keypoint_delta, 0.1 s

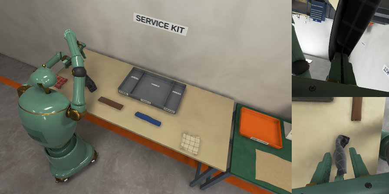R -450 908 1090, 26 97 -4, -14 0 -99, 36. L -536 1029 1129, 85 11 -51, 51 0 86, 2. Base. Camera 1287, 5 78 62, 100 -7 0

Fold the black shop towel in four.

R511499489491500512506502511 L494486500499512502504512509 B500500500
